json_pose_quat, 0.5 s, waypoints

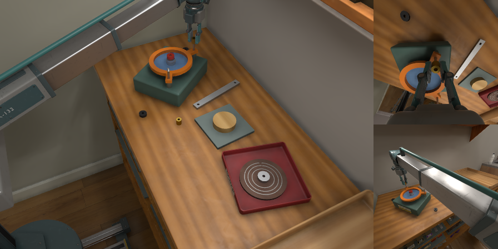R 928 225 172, 0 0 -100, 59 -81 0, 19. Base. Camera 419 -774 916, 28 60 -75, 90 -44 -1
{"arm": {"position": [0.928, 0.225, 0.172], "rotation": [0.001, 0.951, 0.308, -0.001], "gripper": 0.019}, "base": [0.000, 0.000, 0.000]}

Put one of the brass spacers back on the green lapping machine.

{"arm": {"position": [0.927, 0.226, 0.170], "rotation": [0.001, 0.951, 0.308, 0.003], "gripper": 0.000}}
